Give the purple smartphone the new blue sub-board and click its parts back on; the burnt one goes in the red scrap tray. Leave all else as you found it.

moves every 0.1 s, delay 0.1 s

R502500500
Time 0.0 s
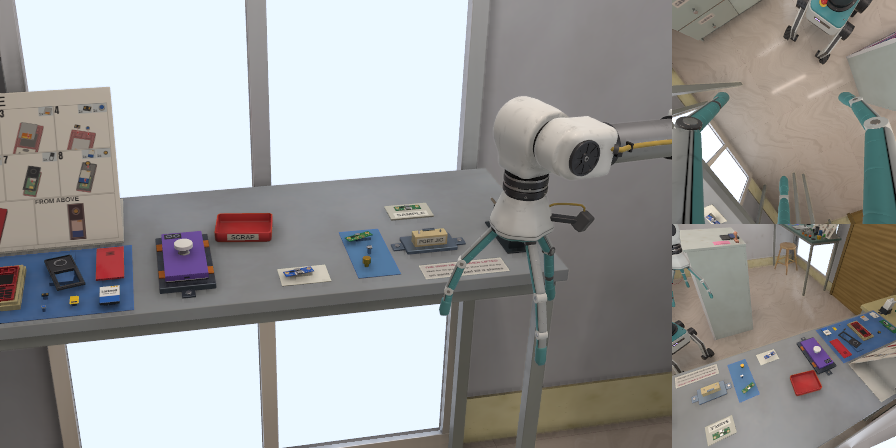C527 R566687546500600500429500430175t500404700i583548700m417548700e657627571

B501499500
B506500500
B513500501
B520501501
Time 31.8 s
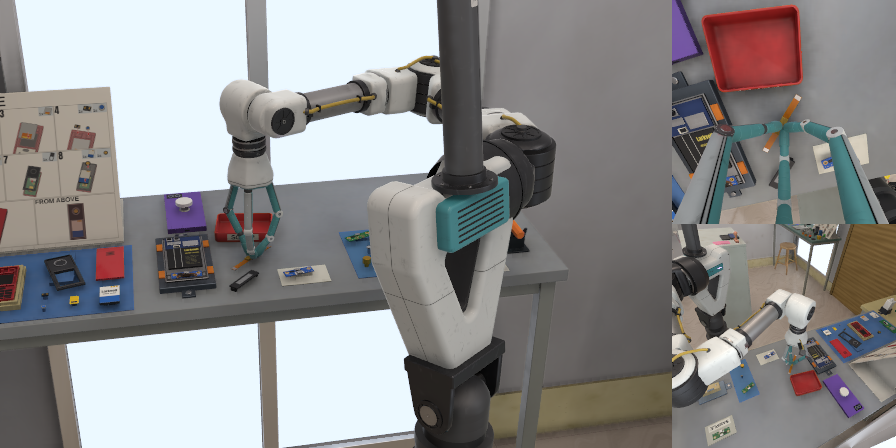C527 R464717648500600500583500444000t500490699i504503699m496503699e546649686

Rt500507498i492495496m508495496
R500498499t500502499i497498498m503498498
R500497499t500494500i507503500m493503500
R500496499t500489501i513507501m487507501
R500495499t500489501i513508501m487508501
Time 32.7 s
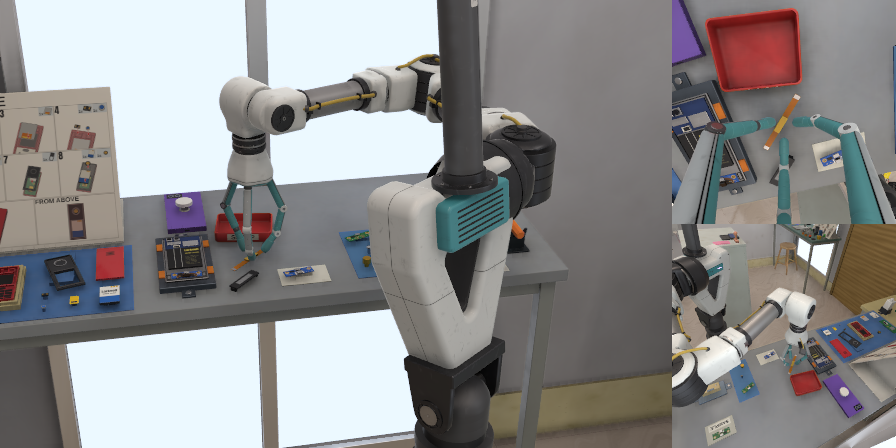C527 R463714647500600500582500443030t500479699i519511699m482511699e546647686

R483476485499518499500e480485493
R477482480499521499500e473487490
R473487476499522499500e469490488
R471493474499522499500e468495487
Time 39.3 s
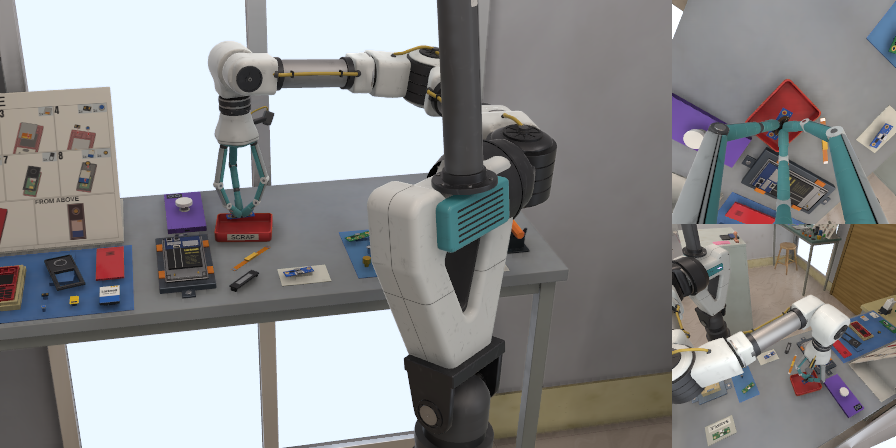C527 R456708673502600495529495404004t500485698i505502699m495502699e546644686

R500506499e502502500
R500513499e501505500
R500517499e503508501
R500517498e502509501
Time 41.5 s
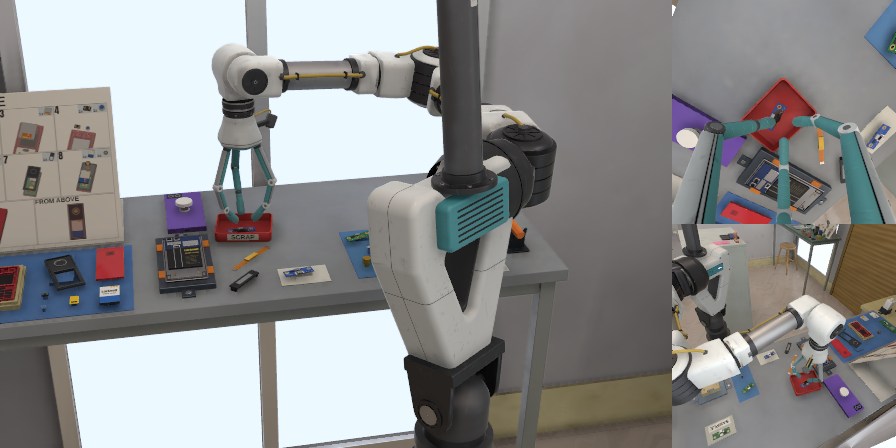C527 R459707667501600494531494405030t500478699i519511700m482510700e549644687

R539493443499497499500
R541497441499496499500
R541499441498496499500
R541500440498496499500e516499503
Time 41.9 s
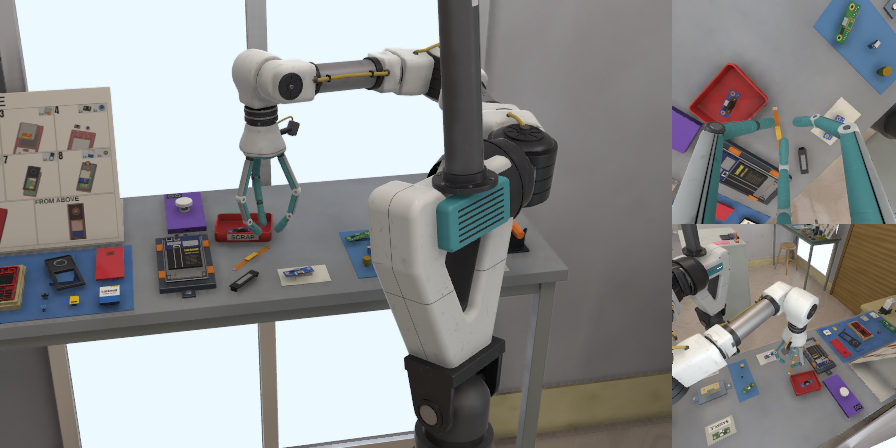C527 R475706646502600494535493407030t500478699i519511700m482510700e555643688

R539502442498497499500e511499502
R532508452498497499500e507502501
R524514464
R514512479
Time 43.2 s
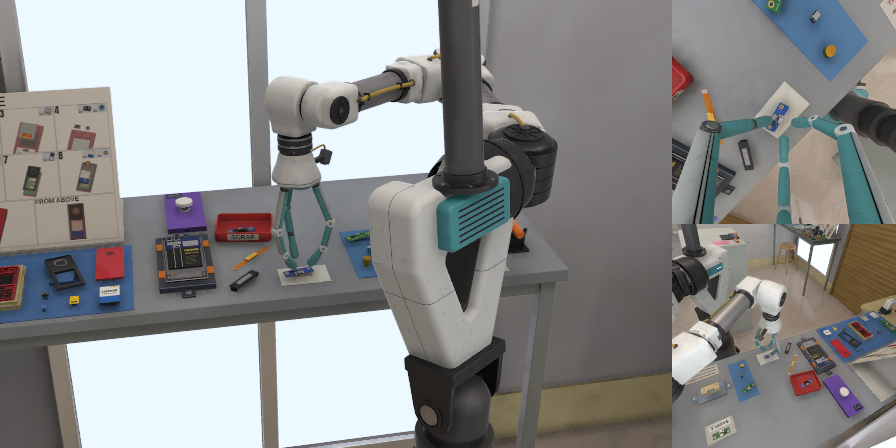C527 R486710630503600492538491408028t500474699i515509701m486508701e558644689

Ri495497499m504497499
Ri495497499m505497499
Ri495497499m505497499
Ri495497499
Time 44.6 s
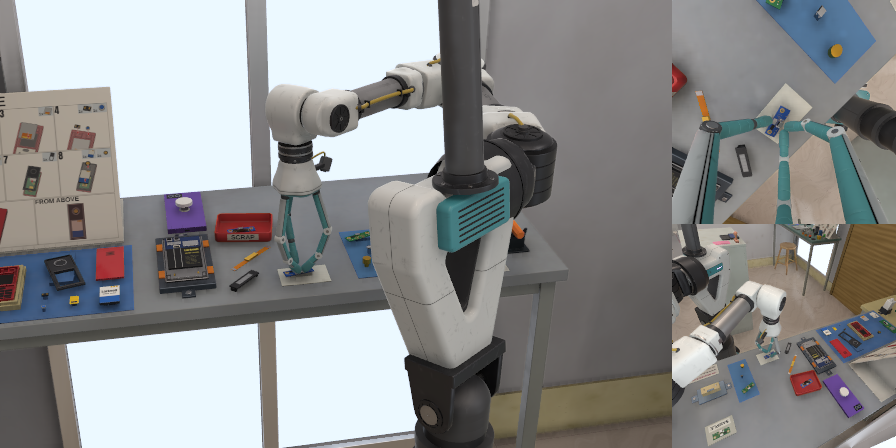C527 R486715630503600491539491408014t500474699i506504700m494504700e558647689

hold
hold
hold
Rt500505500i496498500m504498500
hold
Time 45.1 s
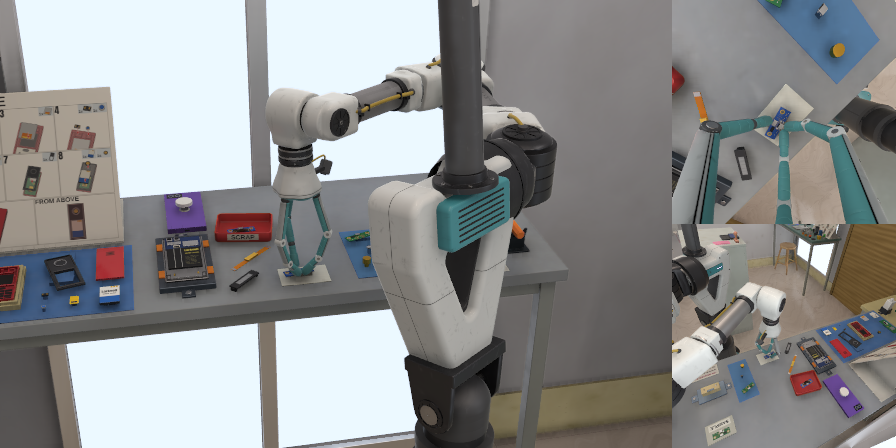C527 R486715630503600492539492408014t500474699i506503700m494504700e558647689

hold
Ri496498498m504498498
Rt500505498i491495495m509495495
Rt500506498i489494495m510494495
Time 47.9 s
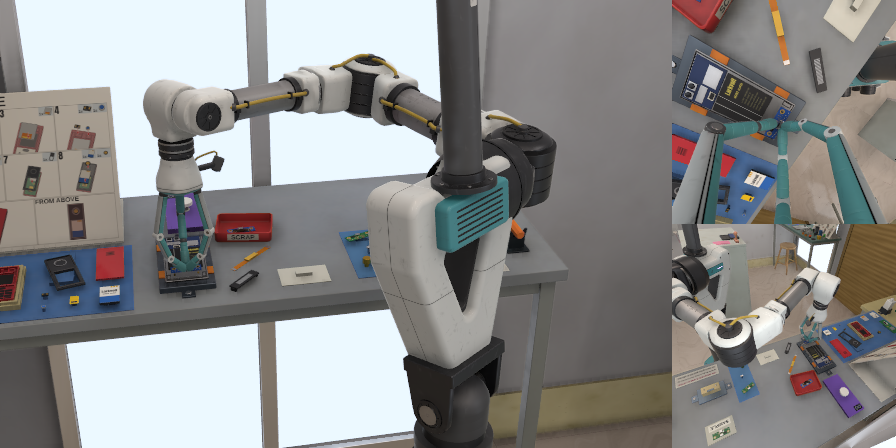C527 R436710623502600491520491403005t500482698i504500699m496500699e516643671

R501503499
R501506499e501501501
R501508499
R501506498
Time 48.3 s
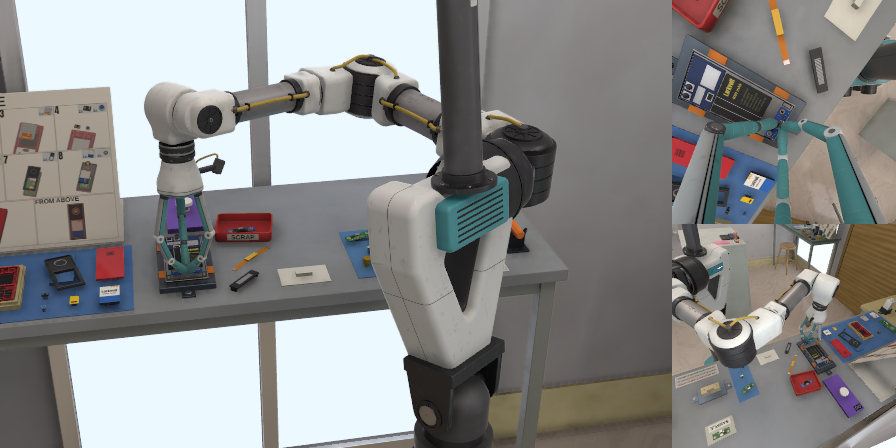C527 R436712623502600491520491402005t500482698i504500699m496500699e516644672

R501504498501499500500
hold
hold
R500499499500500500500
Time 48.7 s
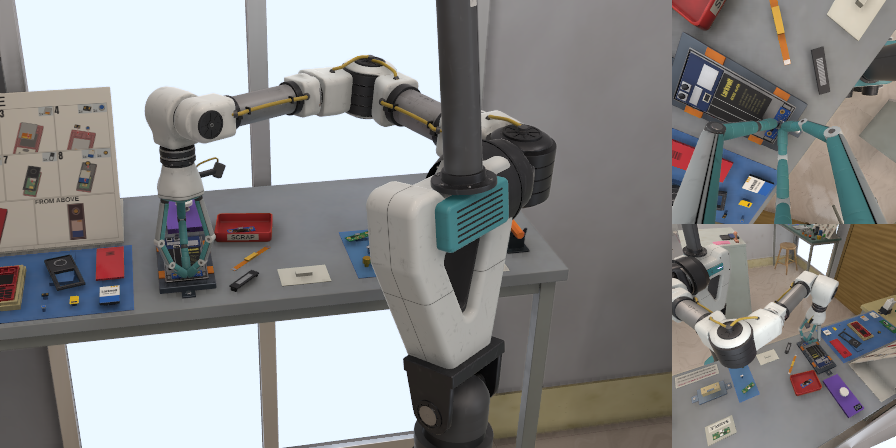C527 R436713623502600492521492403005t500482698i504500699m495500699e516644672

hold
hold
Rt500506499i488495495m513495495
R500498498t500502500i499502498m501502498
Rt500497501i512509500m489509500
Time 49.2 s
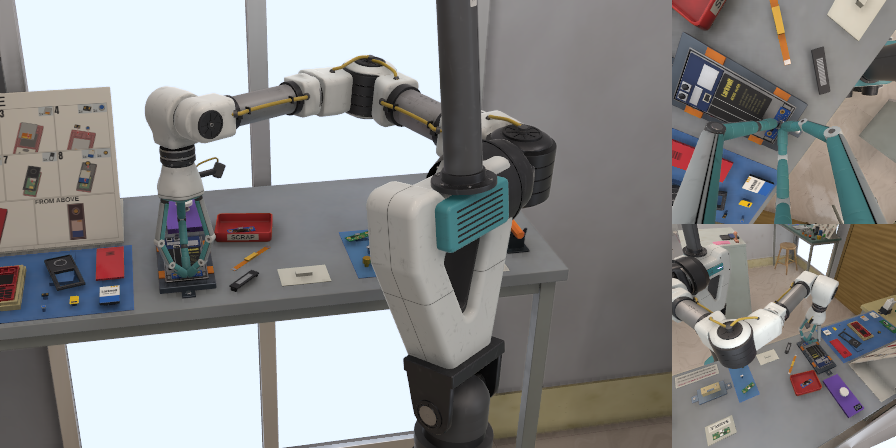C527 R436713623502600492521491403005t500482698i504500699m496500699e516644672

Rt500494501i516512500m485511500
R500497499i514509501m486509501
R501494499
R503487502501496500500
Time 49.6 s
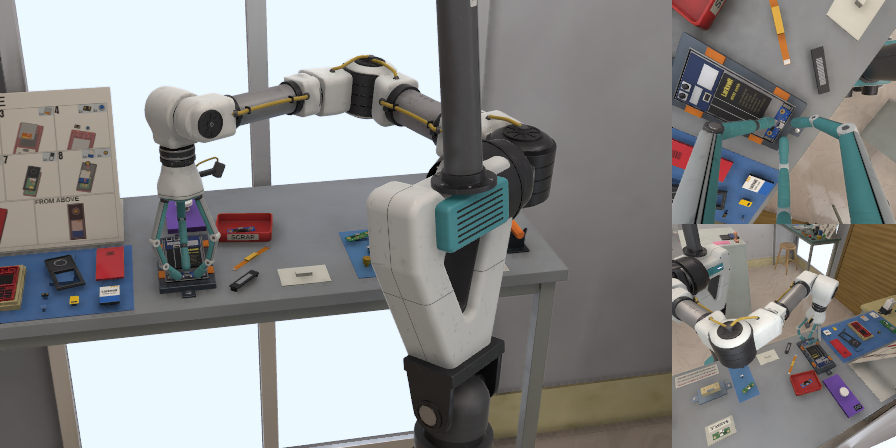C527 R436712623502600492521491403032t500477699i519511699m481511699e516644672

R508482505501492501500
R515481512501486501500
R522485518502482501500
R526491522502479501500
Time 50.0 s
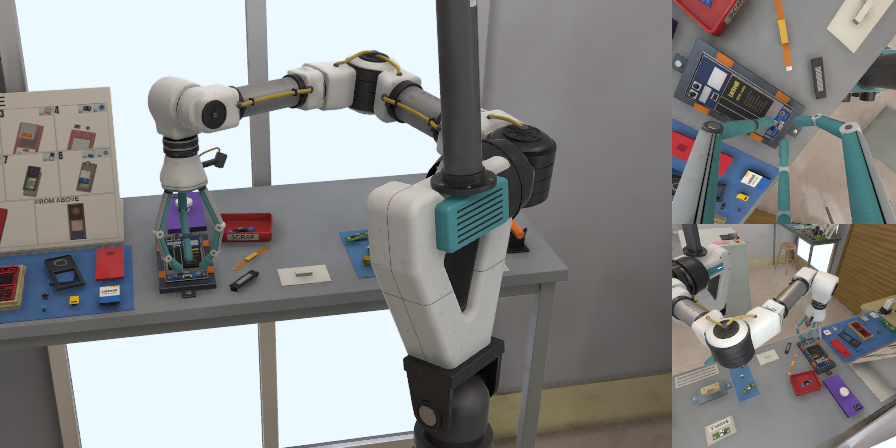C527 R439707626502600493531493405034t500476699i520511699m480512700e520641674

R528495523502478501500
R529498523502478501500e532499517
R529499524502478501500
R530499524503478501500
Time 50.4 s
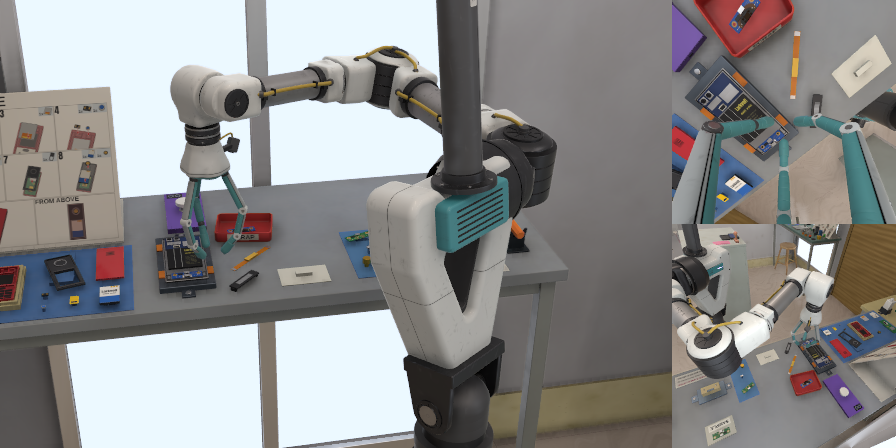C527 R450706635501600496557496418034t500476699i520511699m480512700e530641680

R530500524503478501500
R529503524503478501500
R527507522502479501500
R522514518502482501500
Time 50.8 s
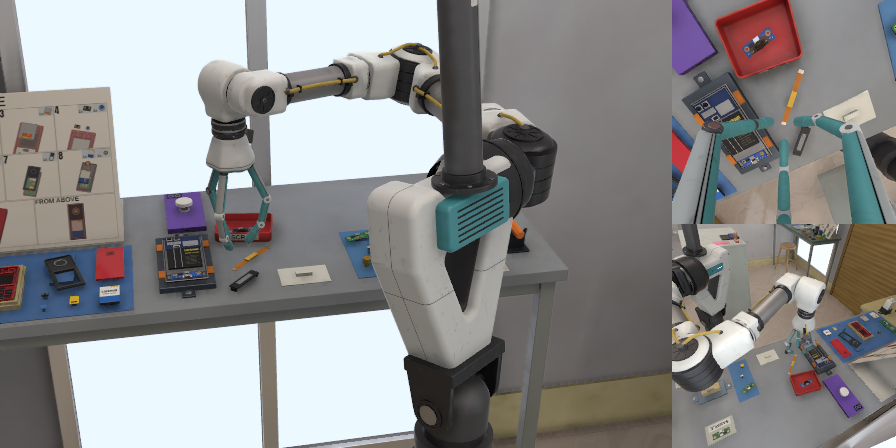C527 R458707643501600499574499432034t500476699i520511699m480512700e541643684

R516519512501486501500
R509516506501491500500
hold
hold
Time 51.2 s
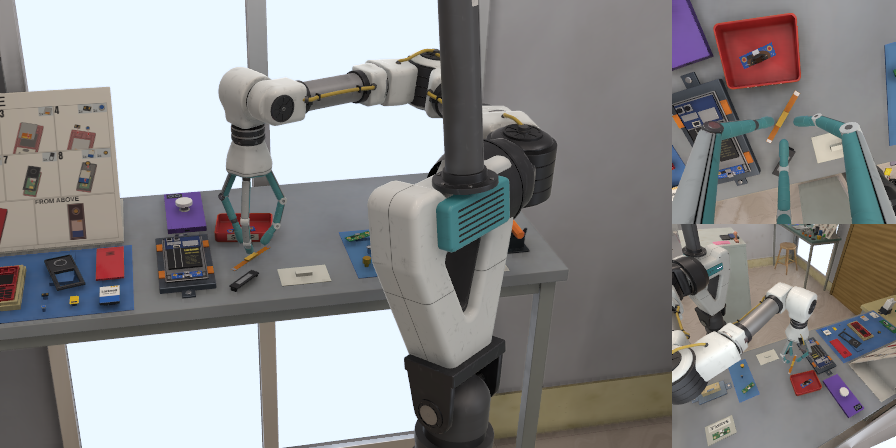C527 R464712647500600500583500445034t500476699i520511699m480512700e546646686

hold
hold
R499505499t500504500i497498500m504498500
R498511499500501500500
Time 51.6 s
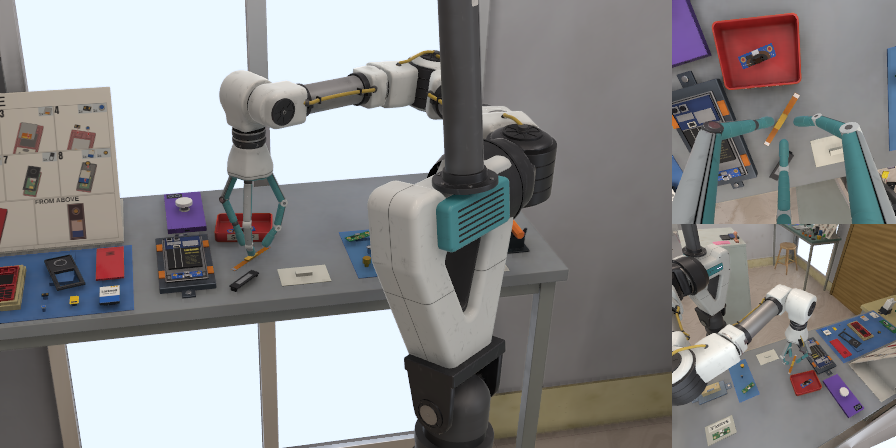C527 R464713648500600500584500445032t500477699i520511699m480511699e546646686

R498514499t500499500i499500500m501500500
R499512499t500503499i494497498m506497498
R500507499t500501500i499500500m501500500
Rt500503500i496498499m504497499
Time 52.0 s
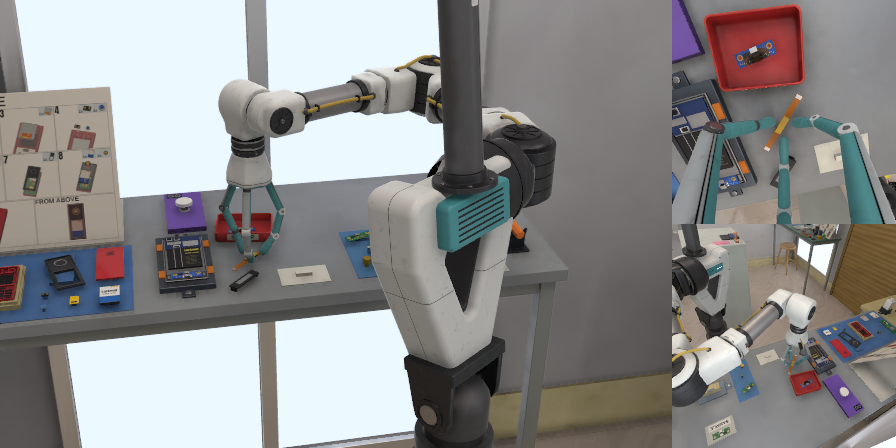C527 R463717648500600500583500445022t500481698i515509698m486509698e546649686

Rt500506498i492495497m509495497
Rt500500501i502501501m498501501
hold
hold
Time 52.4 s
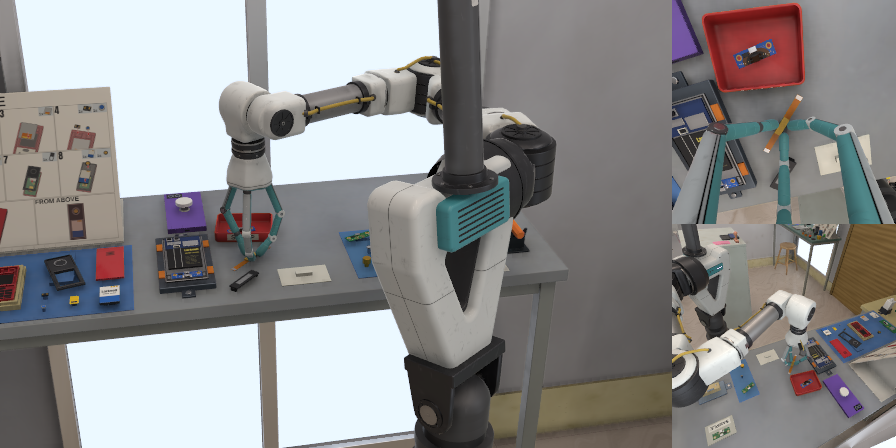C527 R463718648500600500583500444022t500482699i515509699m485509699e546649686

Rt500504500i497498500m503498500
Rt500505500
Rt500505500
Rt500505500i497498500m504498500
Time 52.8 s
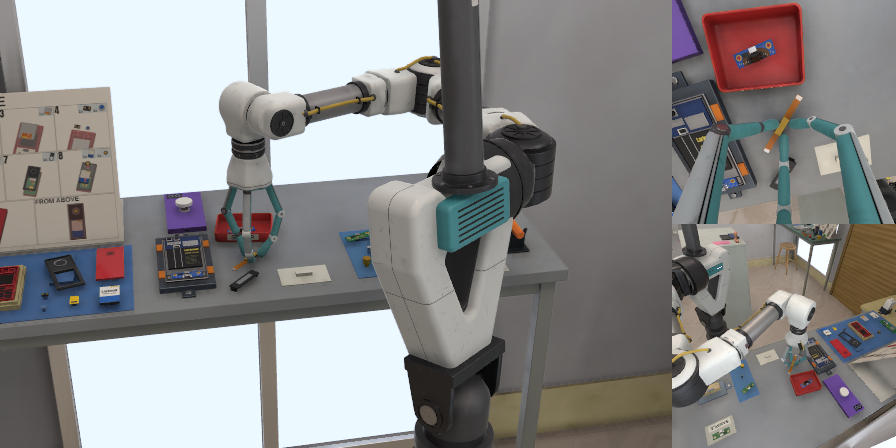C527 R463718648500600500583500445015t500486700i512507699m488507699e546649686

Rt500505500i497498501
Rt500501500i497498501m504498501
Ri496497500m504497500
Ri494497499m505496499
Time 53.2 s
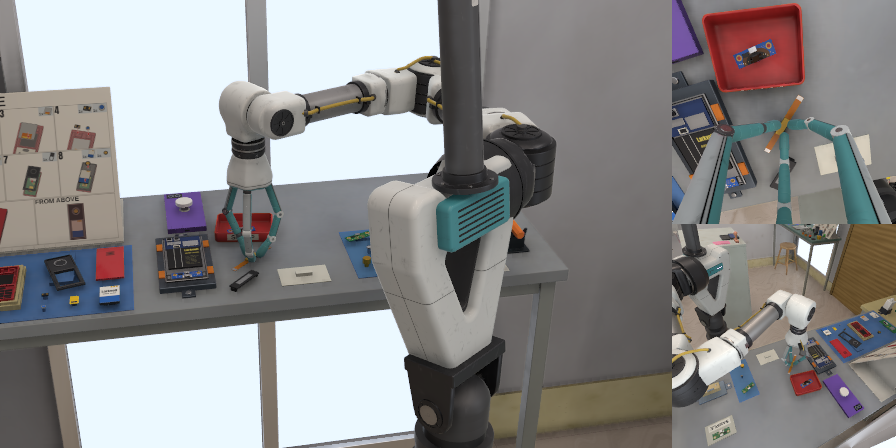C527 R463717648500600500583500444010t500487700i510506700m491506700e546649686

Ri494497499m506496499
Ri495497499
Ri496497500m505497500
Rt500506498i496497498m505497498
Rt500509497i492494496m509494495
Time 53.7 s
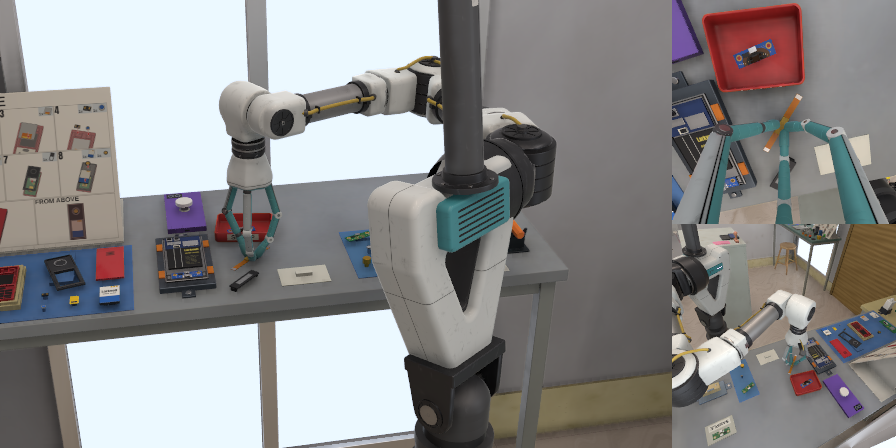C527 R463717648500600500583500444005t500487700i505504700m494504701e546649686

hold
Rt500507498i491495496m509495496
Rt500508497i489494495m510494495
R500499499t500509497i488493495m512493495
R500498499t500510497i487492494m513492494
R500495499
R500491498
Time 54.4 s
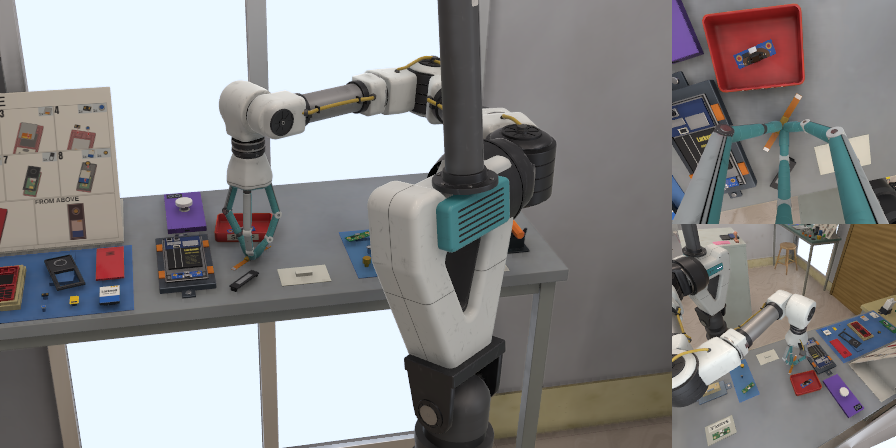C527 R463717648500600500583500444001t500490699i505503699m496503699e546649686

R498485498501497500500i487492494
R496477497501491500500e497487499
R490473496500485500500e491485497
R483473493500481500500e485486495
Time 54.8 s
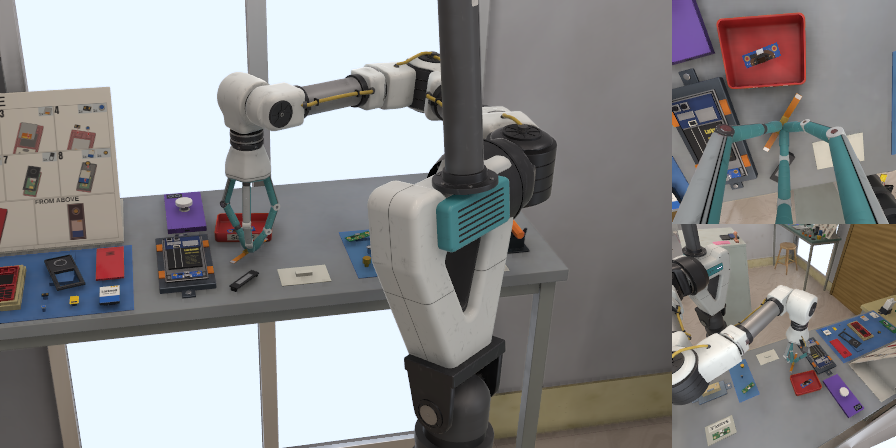C527 R462711647500600500587500451001t500490699i505503699m496503699e545645686

R476479491500479500500e477490492
R471486490500478500500
R467491489500478500500
R466495488500479500500
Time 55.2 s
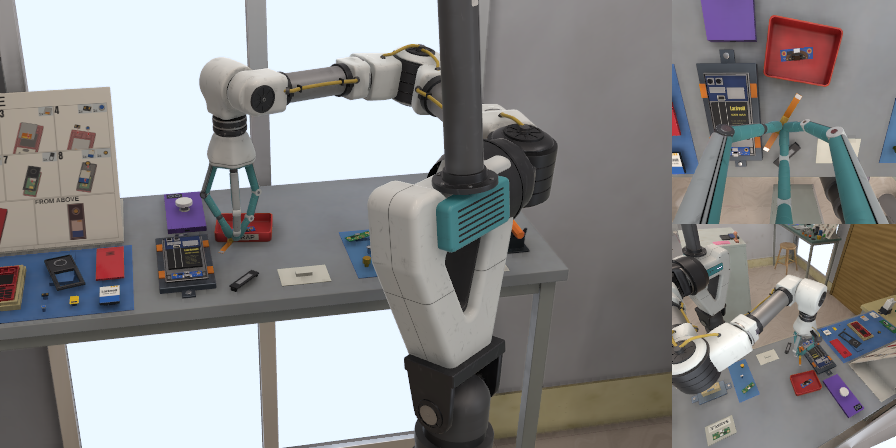C527 R453706645500600500597500475001t500490699i505503699m496503699e536642682

R465497488500479500500
R465499488500479500500
R465500489501479501500
R466502489501479501500
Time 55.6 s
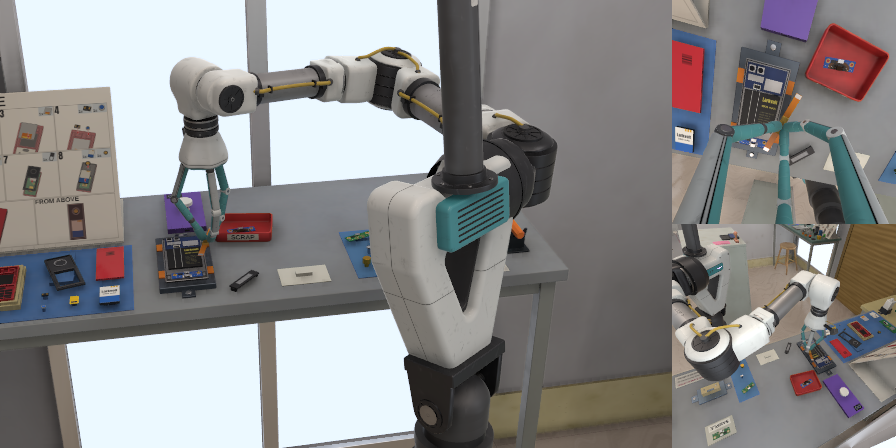C527 R441705641501600500600499499001t500490699i505503699m496503699e525643677

R469506490501481501500
R476511491500484500500
R484512494500489500500
R492508496
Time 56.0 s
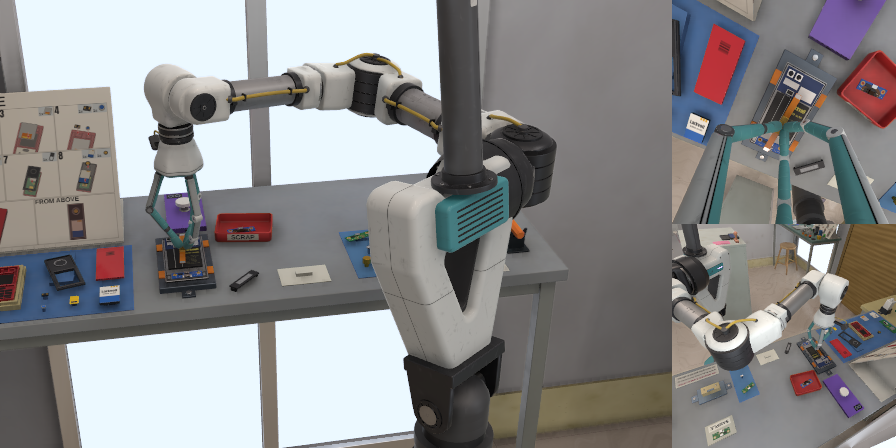C527 R432708639501600500598499518001t500490699i505503699m496503699e517644672

R497503498
hold
R500499499500500501500
hold
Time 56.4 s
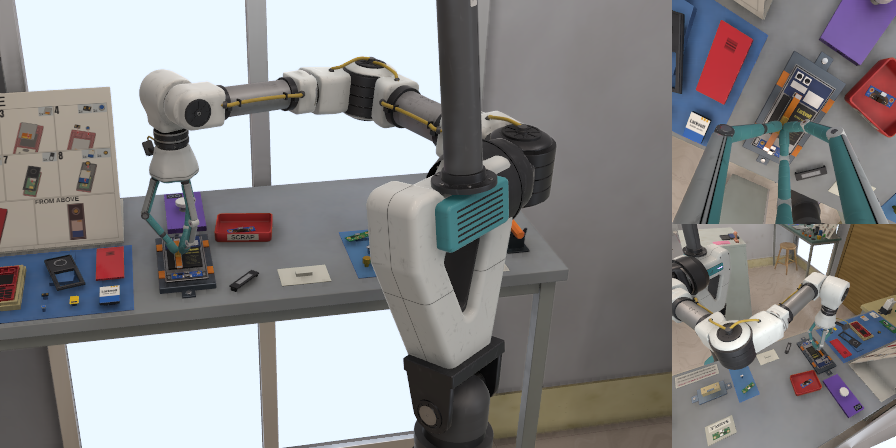C527 R431709638500600500598500520001t500490699i505503699m496503699e516645672

hold
R500502498
R500505497e498500499
R500506497
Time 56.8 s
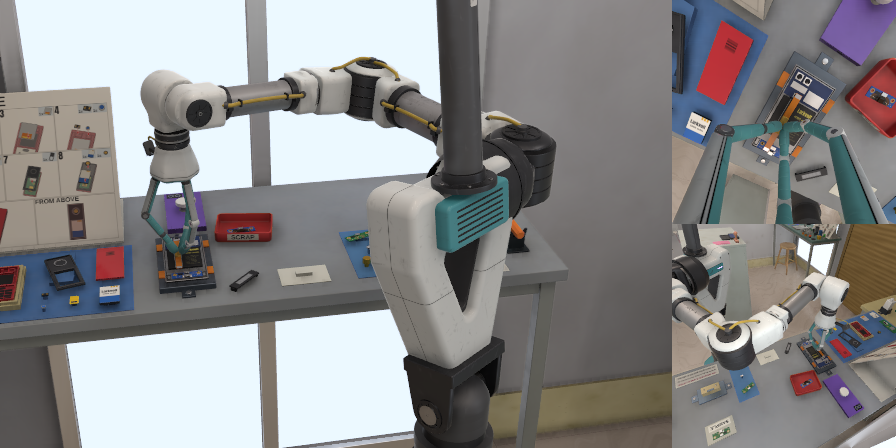C527 R431711638500600500598500520001t500490699i505503699m496503699e517645672

R500505498
R500505498
R500505499
R500506499
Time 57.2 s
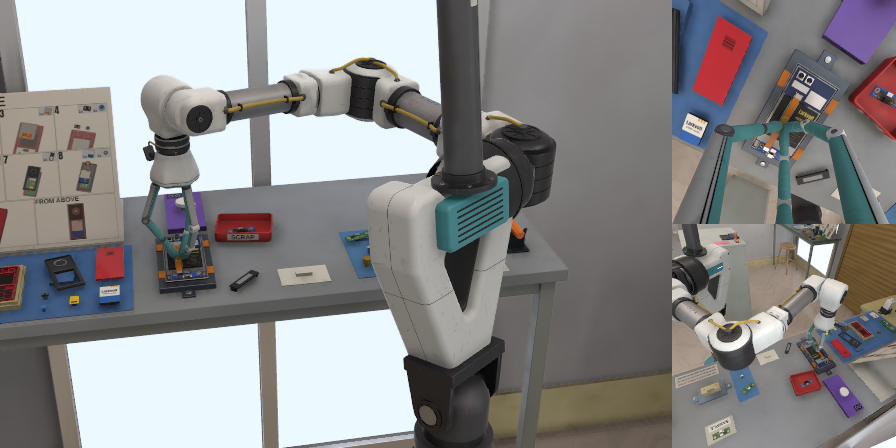C527 R431712638500600500598500520001t500490699i505503699m496503699e517646672

R500507499
R500508499
R500508499
R500505499
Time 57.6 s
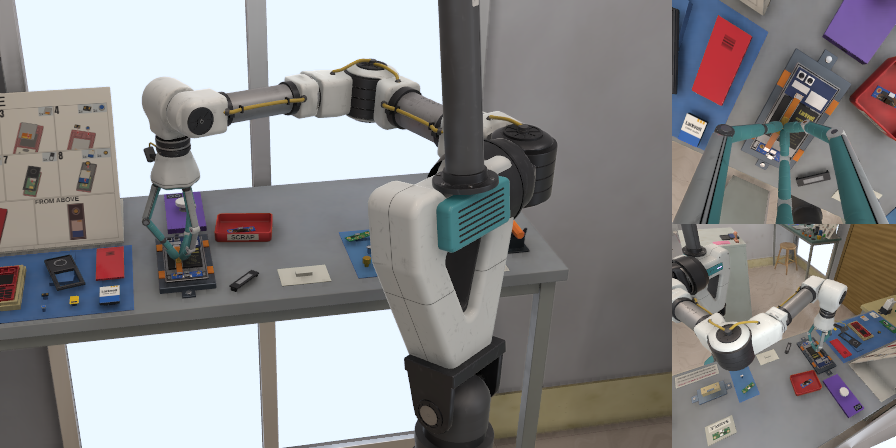C527 R431712638499600500598501520000t500491698i504504699m496504699e517646672

R500501499
R500499499
R500498499
R500497499
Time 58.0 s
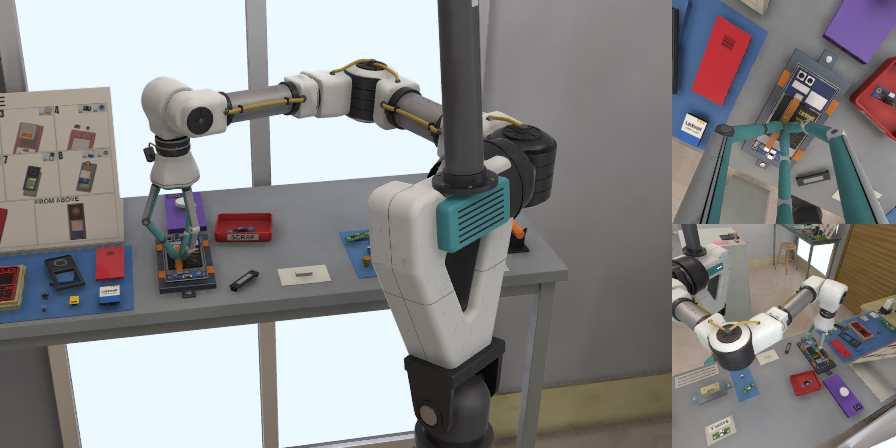C527 R431712638499600500598501520000t500491699i504503699m496503699e517646672

hold
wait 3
R500498499t500503498i495496496m505496496
Rt500492500i508504499m492504499
Rt500484501i517509501m483509501
